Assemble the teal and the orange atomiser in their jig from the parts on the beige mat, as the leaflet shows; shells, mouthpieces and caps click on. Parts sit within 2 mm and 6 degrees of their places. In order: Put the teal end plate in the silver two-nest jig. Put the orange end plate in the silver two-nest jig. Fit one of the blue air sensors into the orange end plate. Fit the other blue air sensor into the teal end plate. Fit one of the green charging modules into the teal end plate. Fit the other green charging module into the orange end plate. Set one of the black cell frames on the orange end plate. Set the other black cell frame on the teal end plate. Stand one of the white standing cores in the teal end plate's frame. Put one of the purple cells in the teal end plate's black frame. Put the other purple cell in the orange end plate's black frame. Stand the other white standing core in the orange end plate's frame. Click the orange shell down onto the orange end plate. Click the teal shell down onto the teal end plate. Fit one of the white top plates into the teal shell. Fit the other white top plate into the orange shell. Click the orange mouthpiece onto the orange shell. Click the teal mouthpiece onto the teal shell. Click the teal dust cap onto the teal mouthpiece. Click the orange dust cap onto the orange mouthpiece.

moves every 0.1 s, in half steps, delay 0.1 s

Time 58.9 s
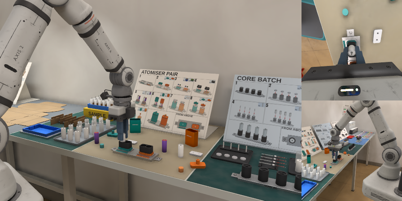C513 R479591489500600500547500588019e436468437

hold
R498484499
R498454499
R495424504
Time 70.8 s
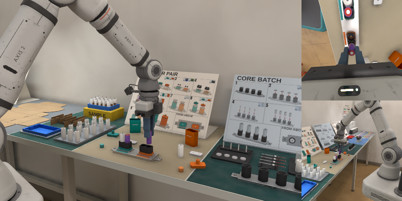C513 R504584475501600500547500588017e445469430

R502518501
R500522500
R500524500
R500516500
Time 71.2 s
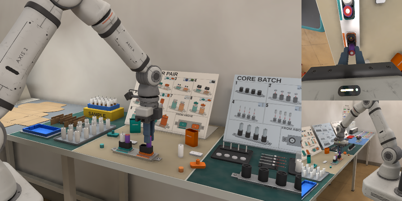C513 R504589475501600500547500588017e447471431

hold
hold
R500500500500502500509
hold
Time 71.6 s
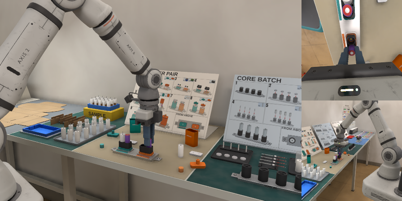C513 R504591475501600500547500588017e448471432

hold
hold
R498482499
R500452500500498500500
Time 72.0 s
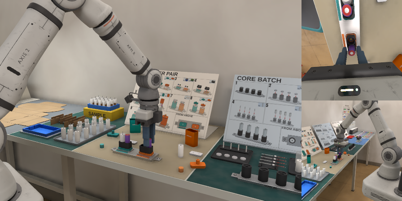C513 R504591475501600500548500588026e447471431

R514440501500480500500
R540456503500448500500
R575480507499426502507
R605500508499422502500
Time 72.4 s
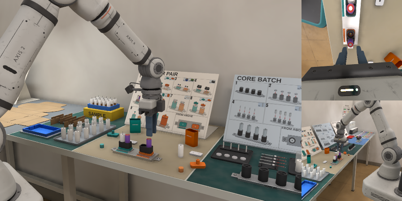C513 R508581475501600500531500595026e446469429

R608510507500430500500
R589512506500442500500
R556508506501460498500
R524504501501482498500
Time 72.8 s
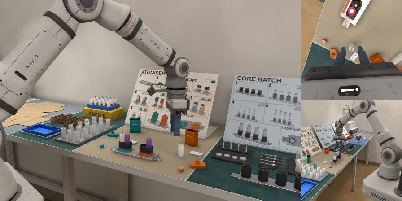C513 R530582476500600500476500597033e461481433

hold
R500498500
R500500500500500500500
hold
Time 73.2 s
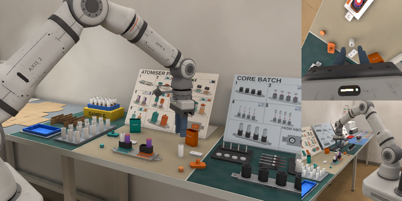C513 R532583476500600500472500596033e461481433

hold
R502528501500498500500
R503556500
R503566500
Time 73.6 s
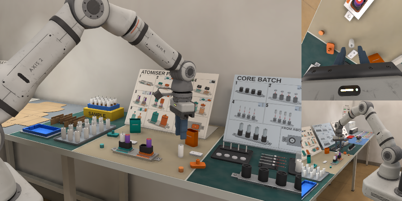C513 R532589476500600500470500596033e464483435

R501556498
R498536499
R500514500
R500502500
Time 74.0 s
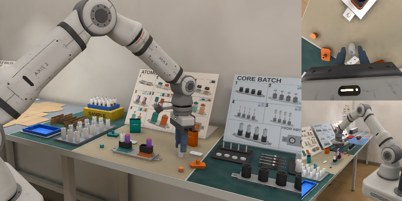C513 R532597476500600500471500596033e466487436

hold
R500500500500500500484
hold
hold
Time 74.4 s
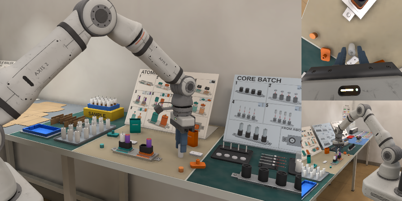C513 R532597476500600500471500596022e466487436

hold
hold
hold
R500474500500502500500
R498446499500506500500
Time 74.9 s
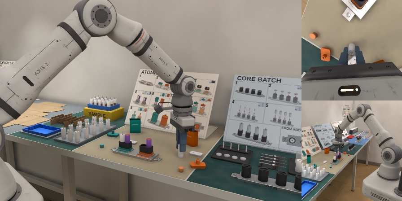C513 R533595476500600500471500596019e466486436

R493416500500512500500
R480404500500522500500
R453414502500540500500
R423436501500554500500
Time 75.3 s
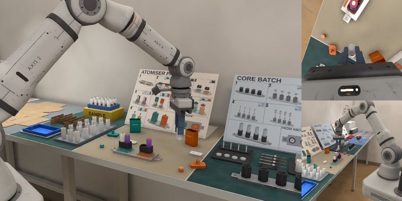C513 R527577476500600500489500599019e457477432

R402464503500556500500
R392486503500554500500
R396504503500554503500
R410514502500552503500
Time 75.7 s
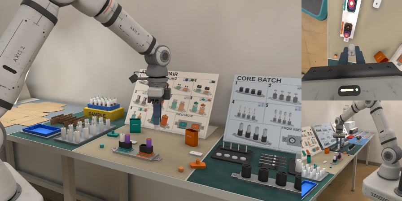C513 R505573477501600500530499595019e442467428

R446530501502536501500
R477540500500518500500
R494546501
R500540500
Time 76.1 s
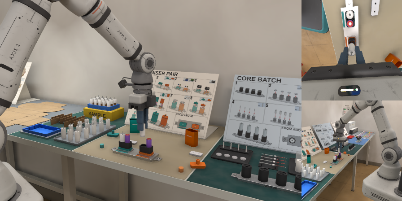C513 R498579478500600500546499589019e440466428

R500522500
hold
R500500500
hold
R501502498
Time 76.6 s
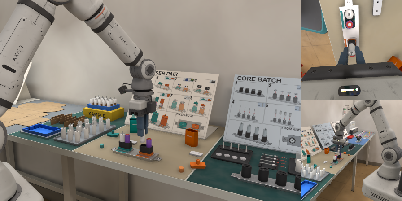C513 R498583478500600500546499589019e442468430

R504508498
R505518496
R504520498
R501520498
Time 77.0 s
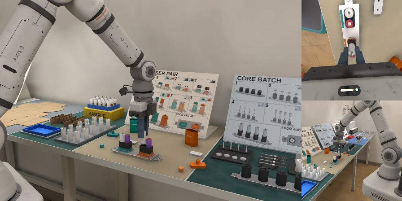C513 R499586477500600500546500589019e444469431

R500522500
R500524500
R500516500
hold
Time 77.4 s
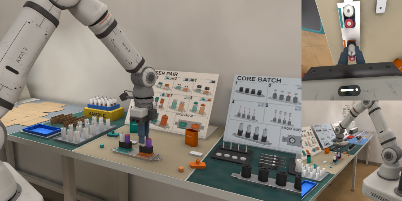C513 R499591477500600500546500589019e446471433

hold
R500500500500500500509
hold
hold
hold
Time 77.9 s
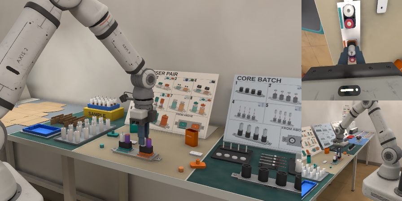C513 R499591477500600500546500589026e446471433

hold
R500500500
R500486500
R500460500
R500432500500498500500
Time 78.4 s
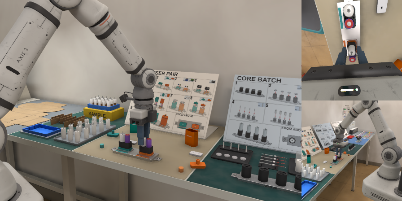C513 R499590477500600500546500589028e445470432

R503414502500494500500
R522424514500478500500
R551450532500456500500
R579482548500442500535
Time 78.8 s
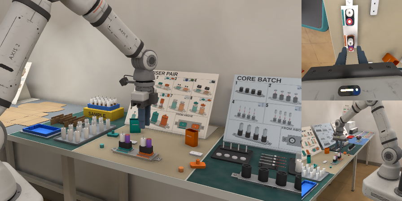C513 R501574479501600501539499592028e440466428

R591508555500442500500
R594520558500446500500
R594526558500444500500
R596528559500442500500
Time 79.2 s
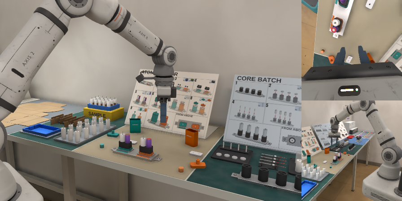C513 R519574489500600500498500600040e453477437

R596530559501442498500
R587526552500446497500
R568520540500456497500
R543512526501472498500
